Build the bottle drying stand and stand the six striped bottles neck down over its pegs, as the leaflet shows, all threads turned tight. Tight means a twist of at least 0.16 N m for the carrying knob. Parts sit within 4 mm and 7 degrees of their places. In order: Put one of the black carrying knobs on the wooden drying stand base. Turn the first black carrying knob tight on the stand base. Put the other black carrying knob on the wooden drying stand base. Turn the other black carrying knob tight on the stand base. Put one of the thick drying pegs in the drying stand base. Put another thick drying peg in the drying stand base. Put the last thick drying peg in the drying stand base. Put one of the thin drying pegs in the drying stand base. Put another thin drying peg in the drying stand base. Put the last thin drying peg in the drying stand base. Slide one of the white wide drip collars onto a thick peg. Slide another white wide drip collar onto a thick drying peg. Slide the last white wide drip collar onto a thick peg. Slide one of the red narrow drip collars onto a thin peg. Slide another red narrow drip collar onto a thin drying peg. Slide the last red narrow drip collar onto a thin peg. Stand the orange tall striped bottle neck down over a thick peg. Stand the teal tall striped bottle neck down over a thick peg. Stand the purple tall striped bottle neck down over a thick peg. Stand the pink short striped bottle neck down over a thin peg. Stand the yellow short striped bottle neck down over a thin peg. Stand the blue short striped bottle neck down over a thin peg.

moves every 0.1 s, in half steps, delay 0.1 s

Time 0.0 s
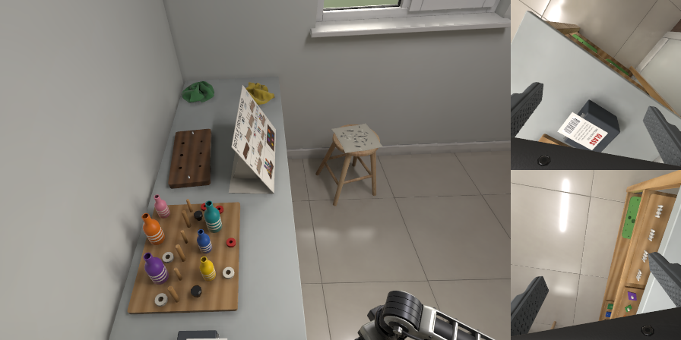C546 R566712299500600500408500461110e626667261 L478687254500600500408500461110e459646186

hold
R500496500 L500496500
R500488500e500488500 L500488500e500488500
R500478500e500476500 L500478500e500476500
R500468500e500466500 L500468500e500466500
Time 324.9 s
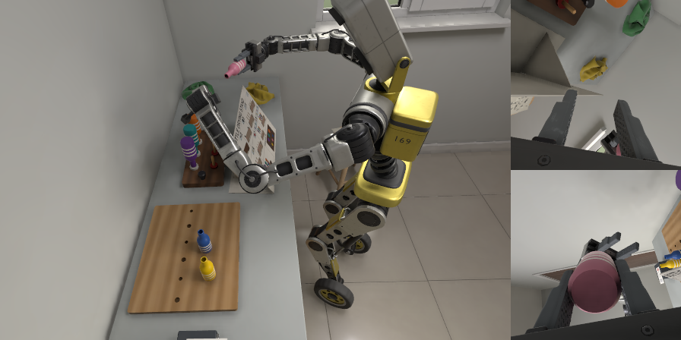C546 R474645524437500423500600501044e581647571 L452665484503565576464430561041e493665396

L468554449469516518500
L468552448469514518500
L468552448470514516500
L468550448470516516500
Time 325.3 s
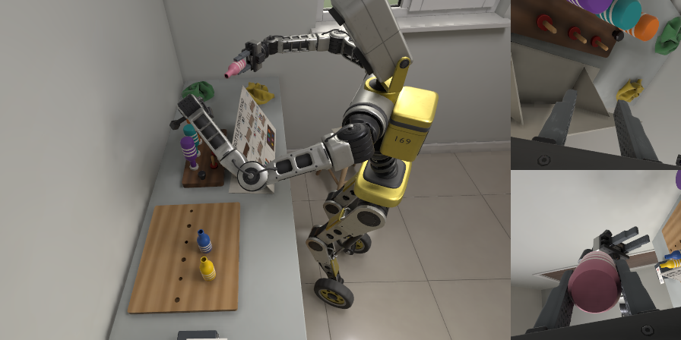C546 R474645524437500423500600501044e581646571 L445677473501580559481442579041e492662395

L468552449470516516500
L466552447469516518500
L466550447469516518500
L466550447469516518500
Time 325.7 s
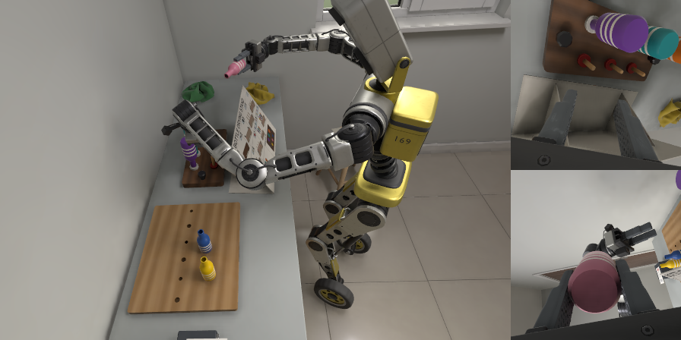C546 R474645524437500423500600501044e581646571 L438688461496592540498460592041e492660395

L466550447469514518500
L465548447470514516500
L466546447470516516500
L468544451472516516500
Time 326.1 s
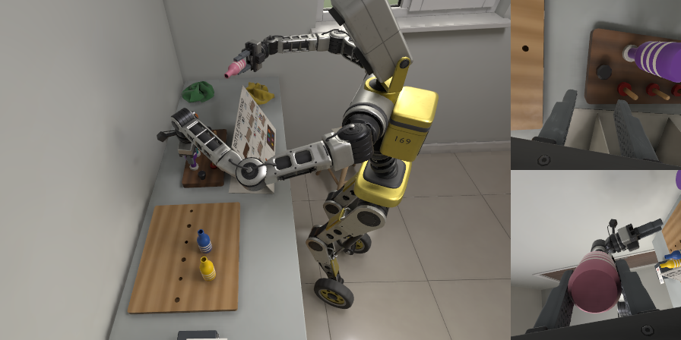C546 R474645524437500423500600501044e581646571 L430699450488598519513483598041e492660395

L473538458478512513500
L480526471485508510500
L490514485491504507500
hold
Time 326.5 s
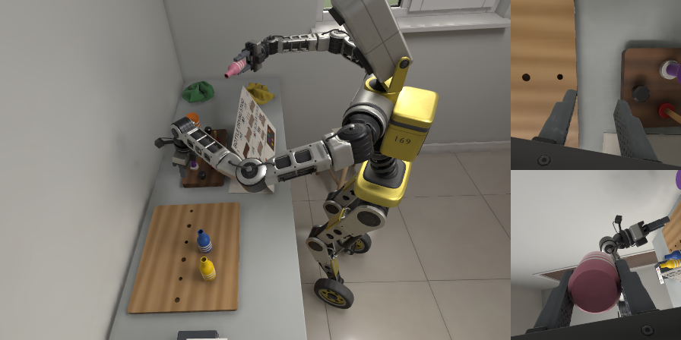C546 R474645524437500423500600501044e581646571 L425706442480598505522499598041e492661394

hold
hold
B500500504
B500500514
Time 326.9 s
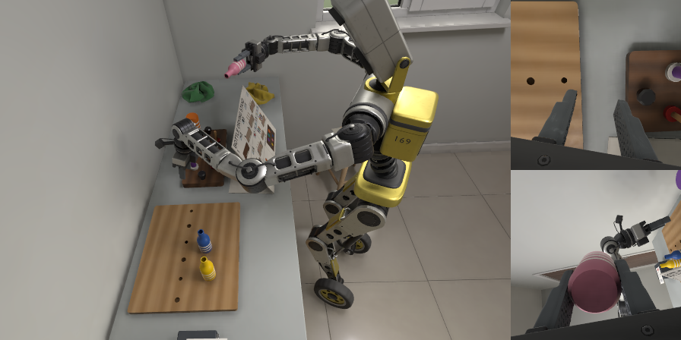C546 R474645524437500422500600501044e581646571 L425706441480598504521500598041e492661393

B500500528
R499500496 L500500498 B500500543
L499500496 B500500555
B500500564
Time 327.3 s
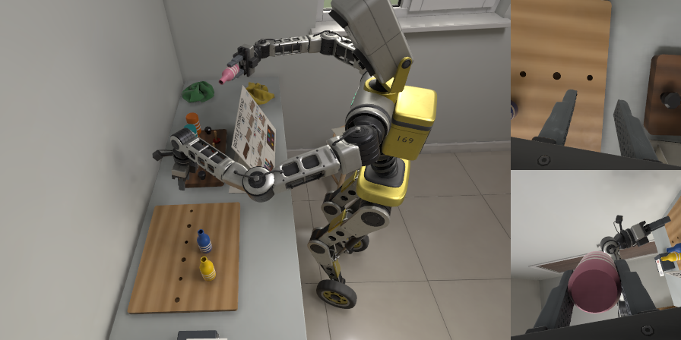C546 R466645508447500415500600501044e566646568 L427706420479598502510500600041e500661381

R500500498 L500500498 B500500569
B500500572
B500500571
R500498500 B500500567
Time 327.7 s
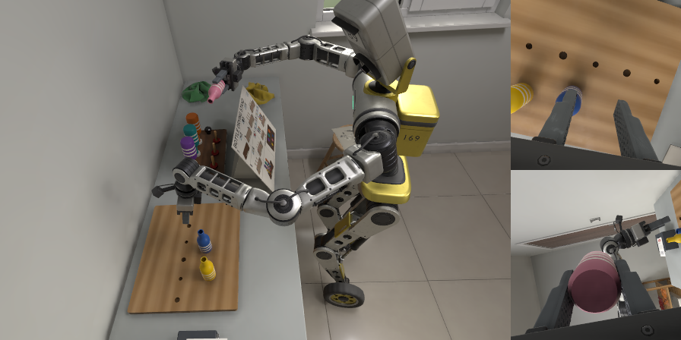C546 R457645478466500406499600501044e542647557 L438706383479598498488500599041e517661361

B500500559
B500500549
B500500536
R501500503 L499500502 B500500521
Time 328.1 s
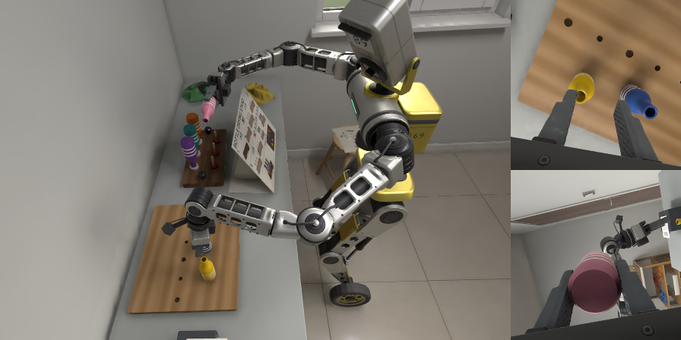C546 R454645455481500402499600500044e526646547 L450706359480598495473500596041e532661349

hold
R501500506 L498498506
L499498504
L500500500
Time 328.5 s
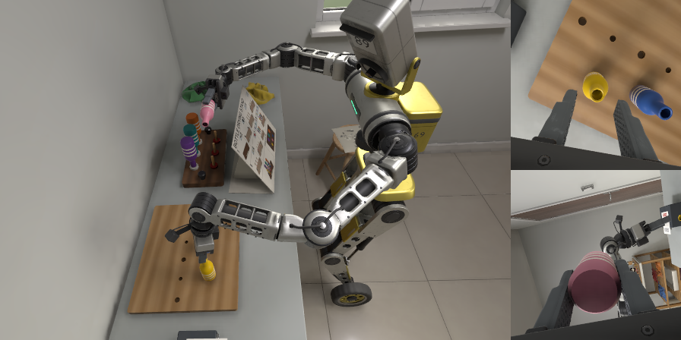C546 R454645454482500402499600500044e525646547 L451706358480598494472500596041e533661348

hold
hold
hold
E496500
E476501
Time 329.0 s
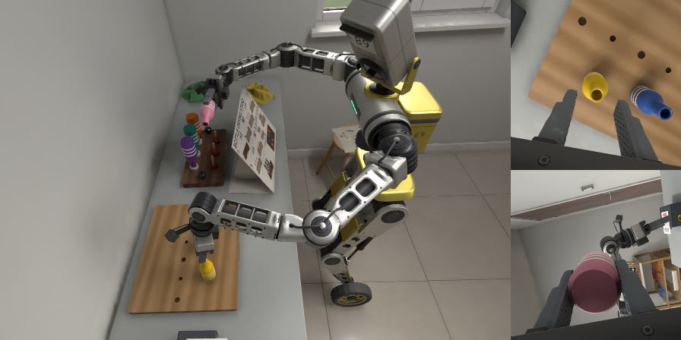C546 R454645454482500402499600500044e525647547 L451706358480598494472500596041e532661348

E446501
E416501
E401501
E406501
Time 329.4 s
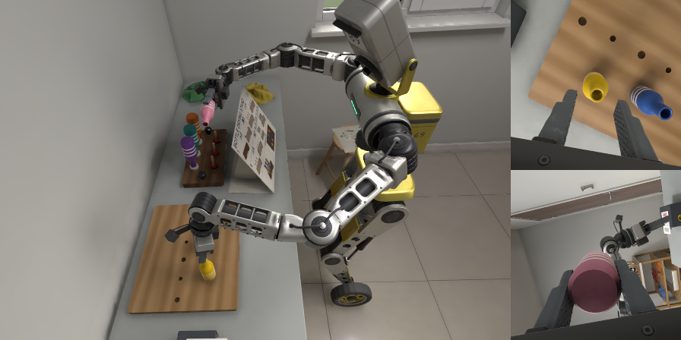C546 R454645454482500402499600500044e525647547 L451706358480598494472500596041e532661348

E432501
hold
hold
hold
